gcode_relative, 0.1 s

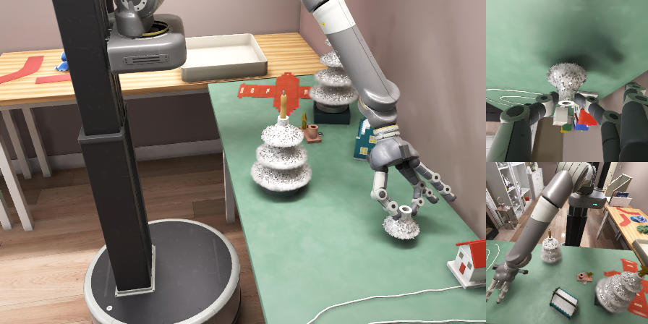R 655 -474 88, 11 -61 -79, 98 17 0, 24, tips 0 -26 175, 30 109 169, 0 22 178, -30 113 166. Camera 147 -1252 793, 12 83 -55, 99 -15 -2

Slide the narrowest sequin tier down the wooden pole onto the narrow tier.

G91 G1 X-4.3 Y5.0 Z20.0 A0.0 B0.0 C-1.0 S9.5
M100 (index) 0.0 -1.5 -0.1
M100 (ring) 0.0 -1.9 1.5
